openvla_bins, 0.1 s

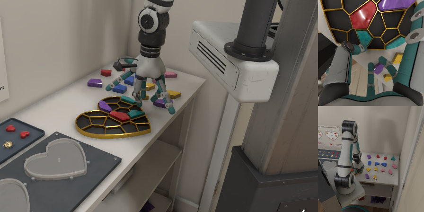R -46 -22 1019, -12 87 48, 45 -38 81, 44, tips 0 -30 147, 113 -36 129, 17 24 147, -18 24 147, -112 -36 130. Base. Camera 535, 12 -87 -48

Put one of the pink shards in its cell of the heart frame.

129 125 132 128 125 126 76 128 126 128 128 128 128 130 130 128 127 130 128 128 128 128 128 128 128
